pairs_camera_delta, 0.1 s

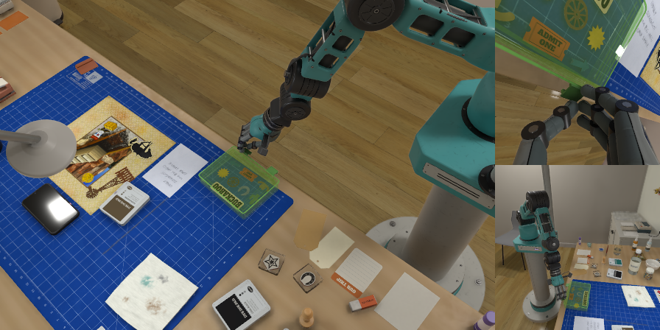R 2 -54 1247, -48 42 77, -87 -35 -35, 0, tips 0 -6 122, 19 11 124, 0 6 123, -19 4 122. Camera 1020, -6 -59 -81

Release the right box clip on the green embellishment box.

position x=+1 y=-1 z=+0 rotation rx=-0.9 ry=-7.4 rz=+0.3 grip=+26 thumb thumb_x=+0 thumb_y=-18 thumb_z=+0 index index_x=+0 index_y=+11 index_z=+0 middle middle_x=+0 middle_y=+15 middle_z=+0 ring ring_x=+0 ring_y=+18 ring_z=+1
